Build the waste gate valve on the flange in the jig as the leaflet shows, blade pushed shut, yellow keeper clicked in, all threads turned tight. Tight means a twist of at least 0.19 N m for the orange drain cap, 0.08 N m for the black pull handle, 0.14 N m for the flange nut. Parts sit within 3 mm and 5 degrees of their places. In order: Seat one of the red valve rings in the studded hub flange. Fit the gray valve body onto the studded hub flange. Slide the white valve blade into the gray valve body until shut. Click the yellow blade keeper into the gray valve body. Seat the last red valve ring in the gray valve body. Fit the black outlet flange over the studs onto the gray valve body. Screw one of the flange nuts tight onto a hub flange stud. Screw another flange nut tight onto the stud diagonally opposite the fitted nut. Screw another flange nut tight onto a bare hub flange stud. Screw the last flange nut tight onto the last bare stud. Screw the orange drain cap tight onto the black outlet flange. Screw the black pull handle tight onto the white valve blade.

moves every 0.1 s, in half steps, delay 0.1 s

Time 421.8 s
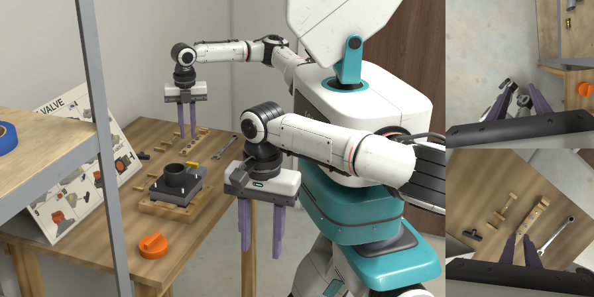C527 R469690634500600500600500509021e539629662 L516662455500600500407500537050e570591402

R502540501
R499534502500498500500
R499520502
hold
hold
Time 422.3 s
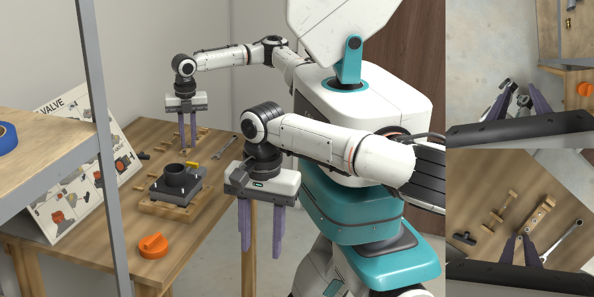C527 R470697634500600500599500511021e539629662 L516662455500600500407500537050e570591402

R501498498500500500479
hold
R500500500
hold
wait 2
R500484500
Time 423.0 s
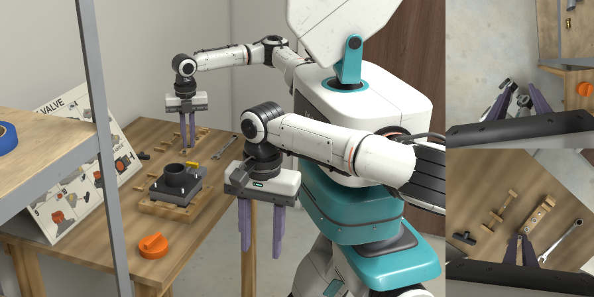C527 R470697634500600500599500511012e539629662 L516662455500600500407500537050e570591402

R501466496500496500500
R502454474500474500500
R505446449500448500500
R509446427500428500500
R512450414500418500500
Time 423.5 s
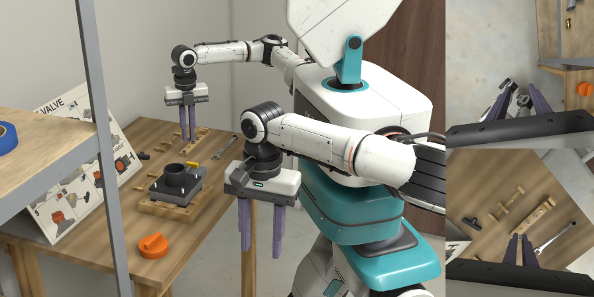C527 R471686626499600500593500538012e536627661 L516662455500600500407500537050e570591402

R512456407498414499500
R512460404498414499500
R512462404498414499500e444468475 Le500502500
R512464404498414499500
R511466401498416499500
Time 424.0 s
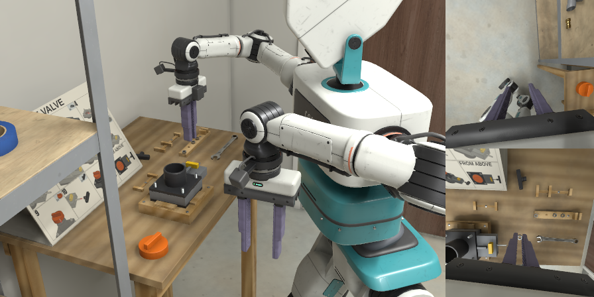C527 R474674600500600500535500594012e521620655 L516662455500600500407500537050e569591402

R514472401498416499500
R512476400498414499500
R512480400498416499500
R511486406497422500500e445468444
R511496416497430500500
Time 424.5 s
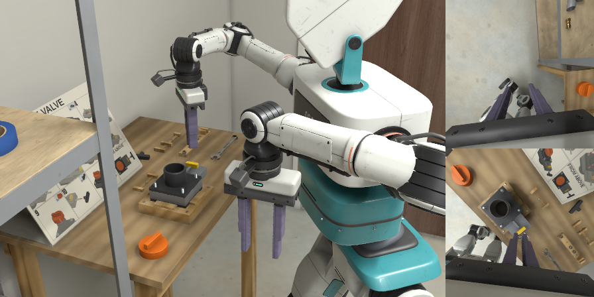C527 R478667572500600501455499589012e503611640 L516662455500600500407500537050e569591402

R507508443497452500500
R504516471500474500500
R500512490500490500500
hold
hold
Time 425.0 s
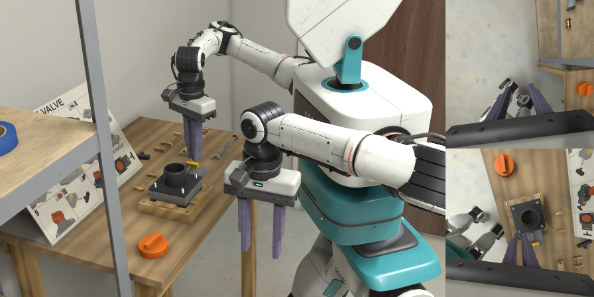C527 R479669562500600500429500571012e497610634 L516662455500600500407500537050e570591402

R500500500
hold
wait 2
R502518501
R502534501
R500540500
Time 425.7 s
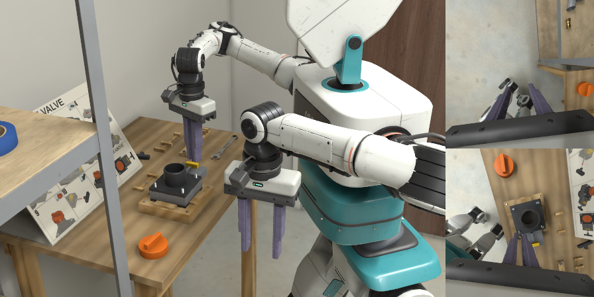C527 R479672562500600500429500571012e497611634 L516662455500600500407500537050e570591402

R501540498
R500530500
R500520500
R500514500
R500516500
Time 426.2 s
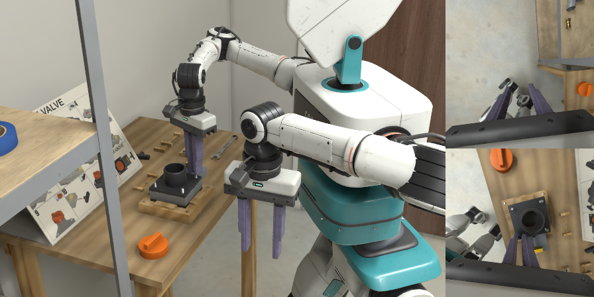C527 R479679562500600500429500571012e497614634 L516662455500600500407500537050e570591402

hold
hold
R498502499500548500500e501490498
R498502499500594500500
R498502499499610502500
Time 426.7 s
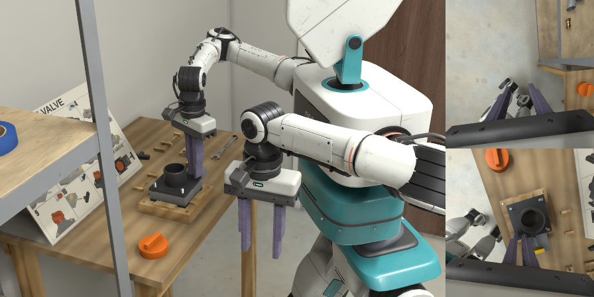C527 R479681562500600500449500586012e497614634 L516662455500600500407500537050e570591402

R498502499500614500500e502492501
R498502499500614500500
R498502499500614500500
R498502499500612500500e501492498
R498502499500612500500
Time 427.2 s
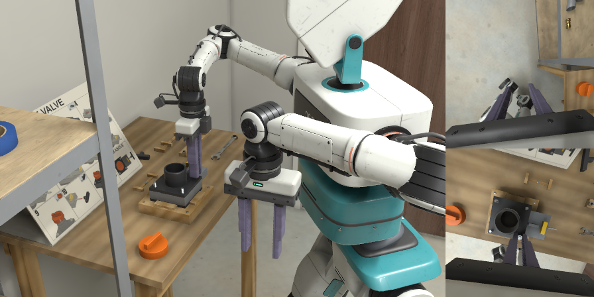C527 R479681561500600500551500586012e497612634 L516662455500600500407500537050e569591402

R498502499500614500500
R498502499500614500500e503488500
R498502499500612500500
R498502499500612500500
R497502500500612500500
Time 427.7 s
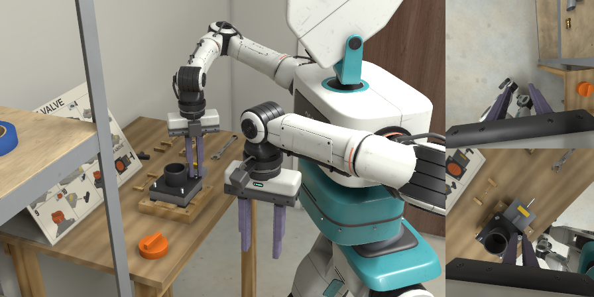C527 R479681561500600500600500496012e498610634 L516662455500600500407500537050e570591402

R497502500500612500500e501490496
R497502500500614500500
R500502500500614500500
R500502500500612500500e502488497
R499502502500612500500
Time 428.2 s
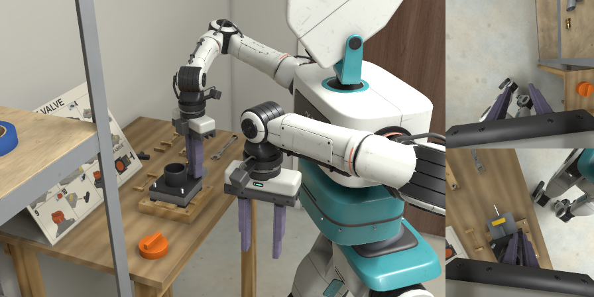C527 R479681561500600500544500410012e498608634 L516662455500600500407500537050e570591402

R499502502500612500500
R499502502500612500500e501492498
R500502500500612500500
R500502500500612500500e502488497
R500502500500612500500
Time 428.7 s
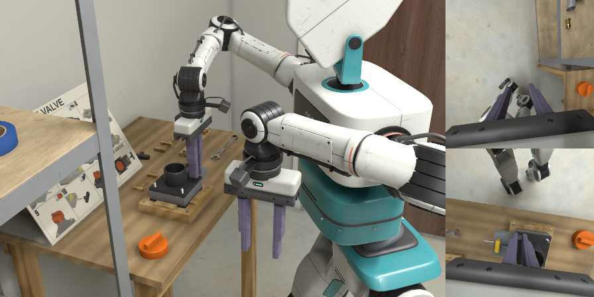C527 R479681561500600500442500418012e499605634 L516662455500600500407500537050e570591402

R500502500500606500500
R500502500498566499500
hold
R500502500500502500500
hold
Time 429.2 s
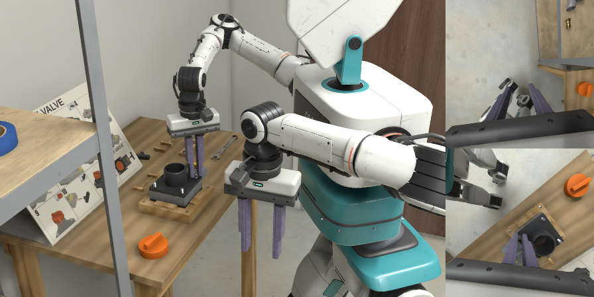C527 R479681562500600500406500467012e499604633 L516662455500600500407500537050e570591402

hold
R500502500500500500510
R500502500500500500507
hold
hold
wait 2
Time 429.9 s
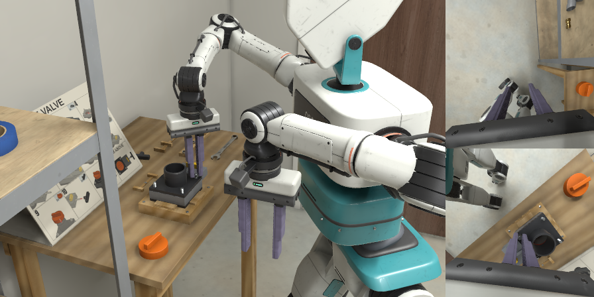C527 R479681562500600500406500467019e499604634 L516662455500600500407500537050e570591402

hold
hold
R500500500500490500500e501494498
R498500499500450500500e500496500
R498498499500408500500
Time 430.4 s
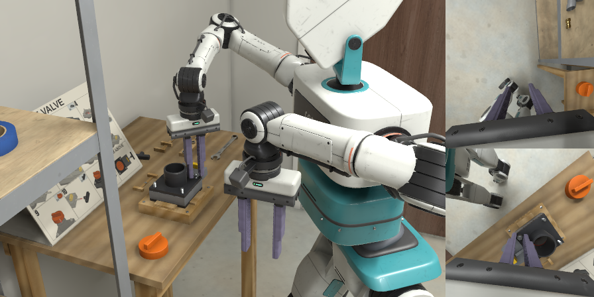C527 R479682561500600500412500452019e499604633 L516662455500600500407500537050e570591402

R500500500500390500500
R500500500500388500500e497510500
R502500501500386500500
R500500500500386500500
R500502500500386500500e499506502
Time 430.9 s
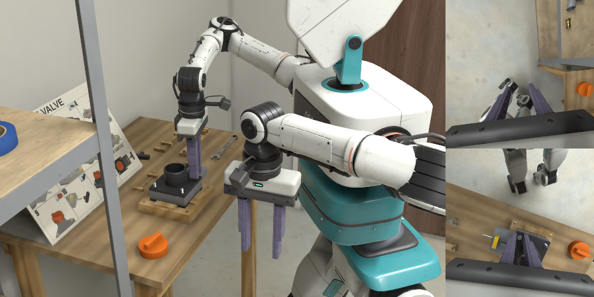C527 R479682561500600500500500400019e498608634 L516662455500600500407500537050e570591402

R499500502500386500500
R500500500500386500500
R500500500500386500500e499506502
R500500500500386500500
R500500500500386500500
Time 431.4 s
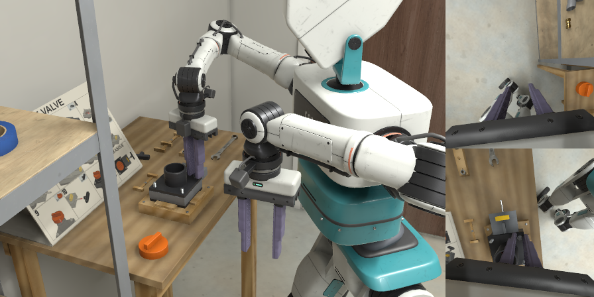C527 R479682561500600500589500454019e498609634 L516662455500600500407500537050e570591402

R500502500500386500500e499504502
R500500500499386502500
R500500500499386502500
R500500500502386501500
R500500500502386501500e497504498
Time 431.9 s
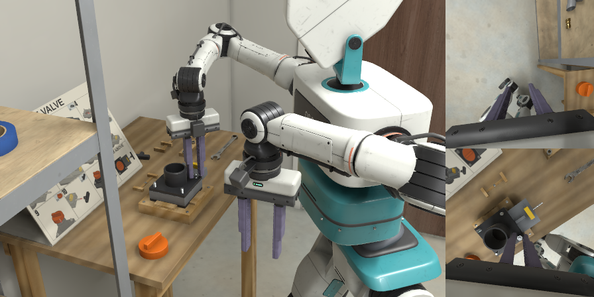C527 R479682562500600500582500558019e497612634 L516662455500600500407500537050e570591402

R500500500500386500500
R500500500500386500500
R500502500500386500500e500504503
R500502500500386500500
R500500500500386500500
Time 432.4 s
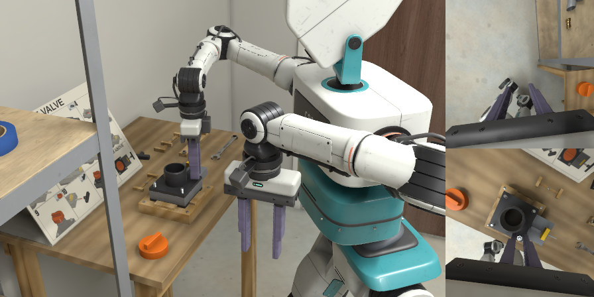C527 R479682562500600500486500599019e497613635 L516662455500600500407500537050e570591402

R500500500500386500500e500504503
R500500500500394500500
R500500500500434500500
R500500500500478500481
hold
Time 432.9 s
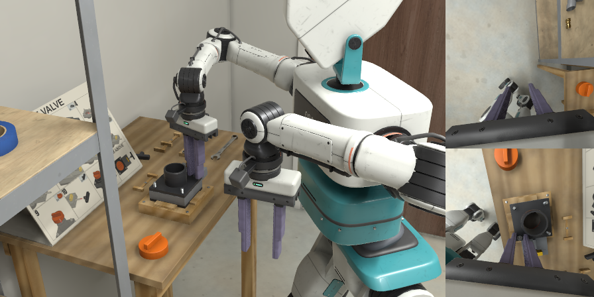C527 R479682562500600500424500565019e497615635 L516662455500600500407500537050e570591402

hold
hold
hold
hold
R500500500500508500500
R500500500500548500500
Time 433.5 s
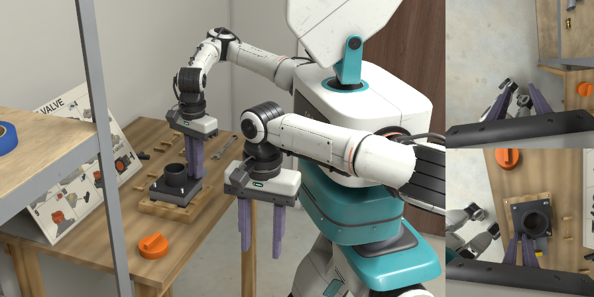C527 R479682562500600500425500567012e497615635 L516662455500600500407500537050e570591402

R500500500500592500500e501490498
R500500500500610500500
R500500500500614500500
R500500500500614500500
R500500500500614500500e501490498
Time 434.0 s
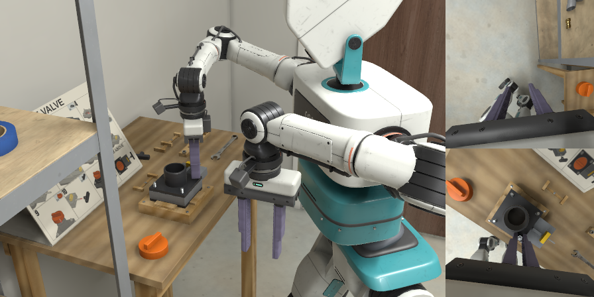C527 R479682562500600500515500599012e497614635 L516662455500600500407500537050e570591402

R500500500500614500500
R500500500500614500500
R500500500500614500500e503492502
R500500500500614500500
R498500499500614500500
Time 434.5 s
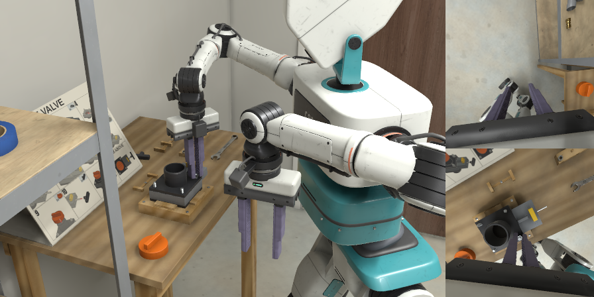C527 R479682562500600500595500532012e497611634 L516662455500600500407500537050e570591402

R498500499500614500500e502492501
R500500500500614500500
R500500500500614500500e503488500
R500500500500614500500
R500500500500614500500
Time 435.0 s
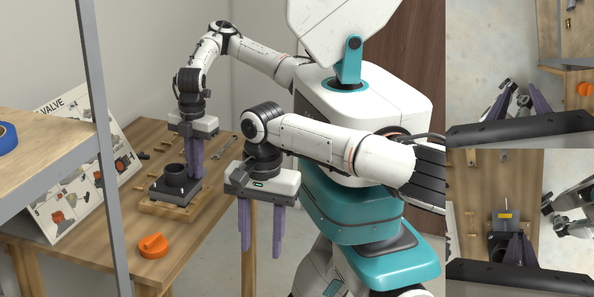C527 R479682561500600500572500431012e498609634 L516662455500600500407500537050e570591402

R500500500500614500500e503490500
R500500500500614500500
R500500500500614500500
R500500500500614500500e502488497
R500500500500614500500
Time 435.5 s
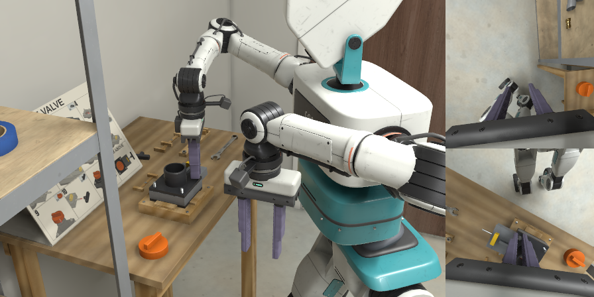C527 R479682561500600500472500404012e498606634 L516662455500600500407500537050e570591402

R500500500500614500500
R500500500500614500500e502488497
R500500500500606500500
R500500500500566500500
hold
